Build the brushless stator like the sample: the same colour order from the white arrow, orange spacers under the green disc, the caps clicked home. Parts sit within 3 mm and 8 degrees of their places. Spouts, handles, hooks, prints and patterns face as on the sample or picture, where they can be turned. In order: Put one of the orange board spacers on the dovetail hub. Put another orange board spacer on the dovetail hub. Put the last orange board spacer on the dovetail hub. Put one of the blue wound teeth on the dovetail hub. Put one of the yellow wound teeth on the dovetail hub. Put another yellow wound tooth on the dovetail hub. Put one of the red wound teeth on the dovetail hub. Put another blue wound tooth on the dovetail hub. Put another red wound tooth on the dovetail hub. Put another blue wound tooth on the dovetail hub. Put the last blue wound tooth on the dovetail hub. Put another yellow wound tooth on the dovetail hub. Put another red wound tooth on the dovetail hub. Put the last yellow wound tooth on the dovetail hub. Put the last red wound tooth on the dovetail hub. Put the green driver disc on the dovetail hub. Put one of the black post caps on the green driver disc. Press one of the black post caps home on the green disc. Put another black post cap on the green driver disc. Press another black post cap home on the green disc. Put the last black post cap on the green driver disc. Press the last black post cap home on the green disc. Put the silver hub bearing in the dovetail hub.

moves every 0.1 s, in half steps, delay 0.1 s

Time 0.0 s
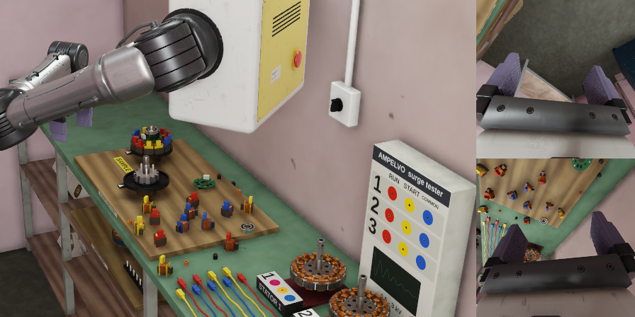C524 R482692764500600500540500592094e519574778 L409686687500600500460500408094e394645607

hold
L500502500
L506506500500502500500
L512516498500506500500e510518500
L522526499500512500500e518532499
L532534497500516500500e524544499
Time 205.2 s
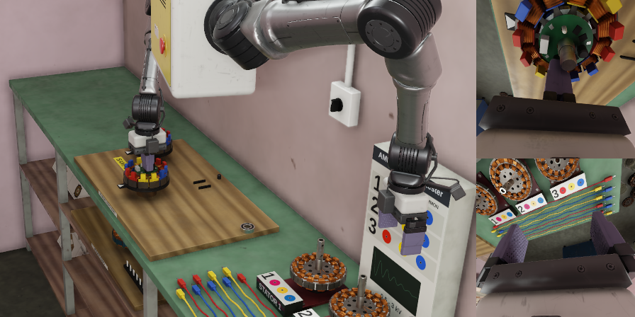C524 R585692583500600500524500403094e565574549 L446745764500600500589500546000e454637816

L500508498
L500498498498500500517
L500496498
hold
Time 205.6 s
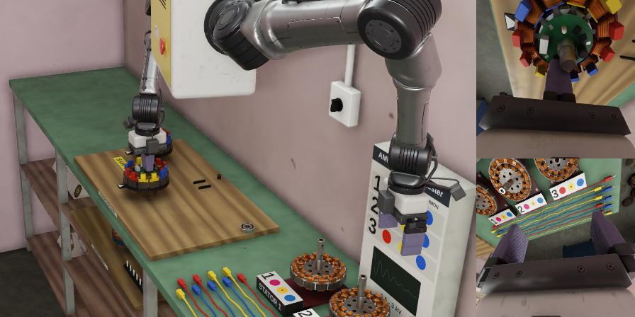C524 R585692583500600500524500403094e564574549 L446744764500600500589500546000e454636817

hold
hold
hold
hold
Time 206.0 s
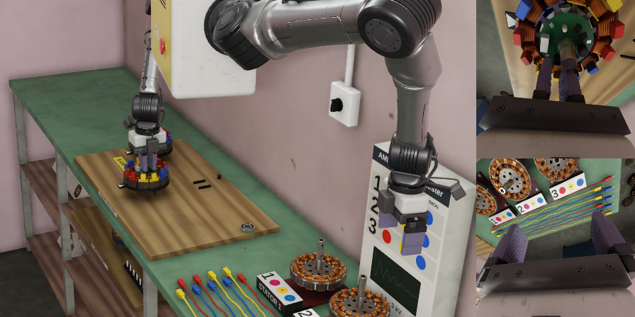C524 R585692583500600500524500403094e564574549 L446744764500600500589500546017e454636817

L500502500
L500506500
L500508500
L500506500
hold
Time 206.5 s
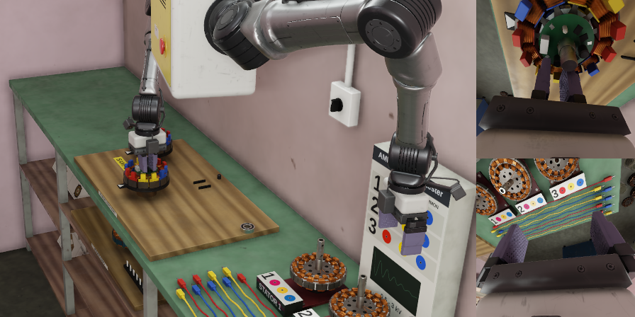C524 R585692583500600500524500403094e564574549 L446745764500600500589500546017e454637816

hold
L500500500500500500483
hold
hold
hold
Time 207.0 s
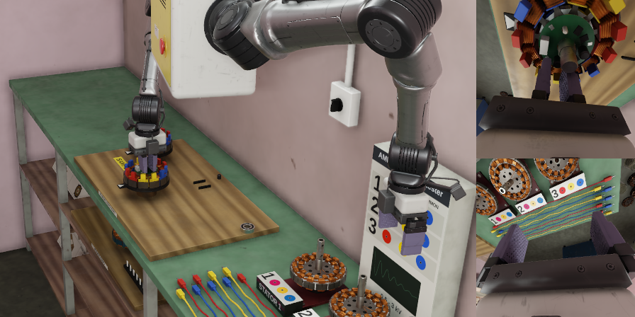C524 R585692583500600500524500403094e564574549 L446745764500600500589500546011e454637816

hold
hold
L500500500
L500498500
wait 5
L500498500502500500510
L500498500502500500507
hold
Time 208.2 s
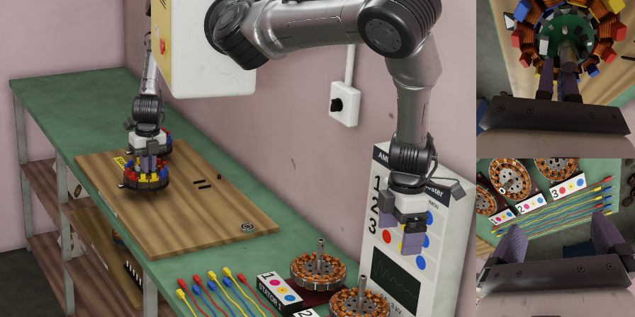C524 R585692583500600500524500403094e564574549 L446745764500600500589500546010e454637816

hold
hold
hold
L500488500
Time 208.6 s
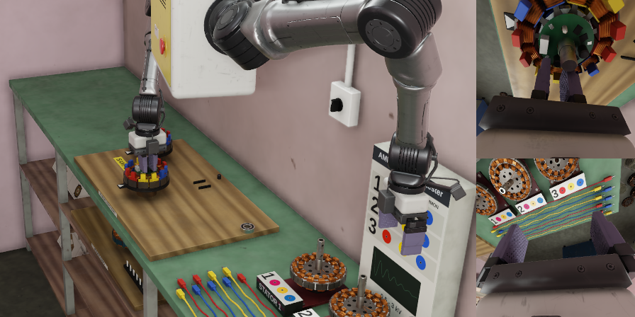C524 R585692583500600500524500403094e564574549 L446745764500600500589500546017e454637816

L500466500
L504448504
L514442513
L529456523
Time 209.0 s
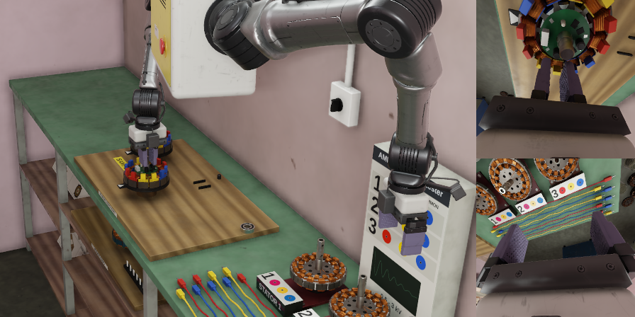C524 R585692583500600500524500403094e564574549 L447737764500600500589500546017e455629819

L549480536498502500500
L564496547498502498508
L570500555
L570506557500502500500
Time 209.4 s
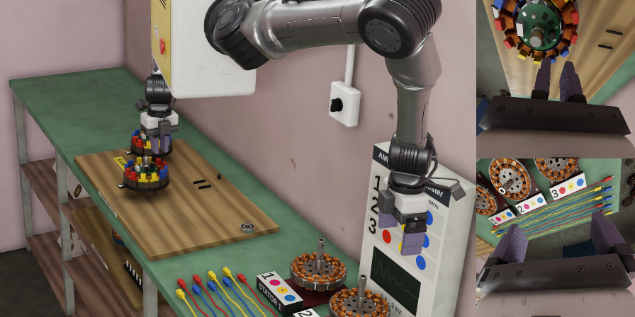C524 R585692583500600500524500403094e564574549 L458733772500600500589500545017e457621822

L572518557
L574536555
L572554555
L572564555500502500500
